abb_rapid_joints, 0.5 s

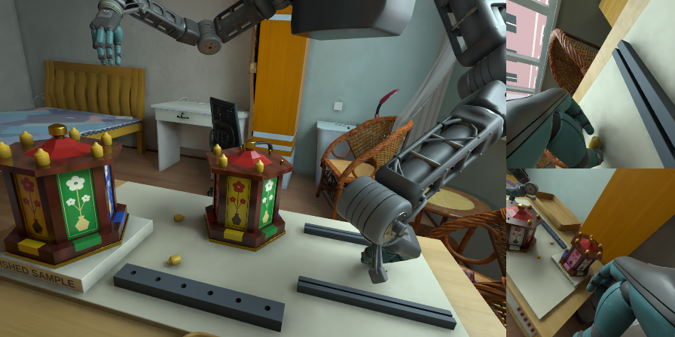R joints 36 49 -22 87 82 -80 -46, 571 -339 1146, 0 0 -100, 50 87 0, 63, tips 15 8 124, 23 86 125, 6 86 126, -10 40 66. L joints 5 39 -29 69 55 -109 145, 247 385 811, -30 -50 -81, 86 -51 -1, 14, tips 15 -27 124, 15 -67 125, 6 -43 74, -10 -40 66. Torso joints 552. Base. Camera 727 579 1143, -57 -75 -34, -81 58 8
T_ROB_R: MoveAbsJ [35.5,49.0,-22.3,86.7,82.0,-80.2,-46.3], vmax, fine, tool0;
T_ROB_R: g_MoveTo 62.9;
T_ROB_R: Set_thumb [15.2,8.0,124.1];
T_ROB_R: Set_index [23.4,85.6,125.5];
T_ROB_R: Set_middle [6.0,86.2,125.5];
T_ROB_R: Set_ring [-9.9,39.9,65.9];
T_ROB_L: MoveAbsJ [5.5,39.1,-29.1,69.1,55.2,-109.3,144.8], vmax, fine, tool0;
T_ROB_L: g_MoveTo 13.6;
T_ROB_L: Set_thumb [15.2,-26.6,124.5];
T_ROB_L: Set_index [15.5,-67.1,125.1];
T_ROB_L: Set_middle [6.4,-43.3,74.2];
T_ROB_L: Set_ring [-10.0,-40.1,66.1];
Set_torso [551.9];
Set_base [0.0,0.0,0.0];

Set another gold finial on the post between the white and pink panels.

T_ROB_R: MoveAbsJ [35.5,49.0,-22.2,86.8,82.0,-80.2,-46.3], vmax, fine, tool0;
T_ROB_L: MoveAbsJ [4.9,38.9,-28.8,69.4,55.0,-108.3,145.4], vmax, fine, tool0;
T_ROB_L: g_MoveTo 8.5;
T_ROB_L: Set_thumb [15.2,-32.6,124.5];
T_ROB_L: Set_index [15.5,-63.1,125.1];
T_ROB_L: Set_middle [6.3,-43.4,74.1];
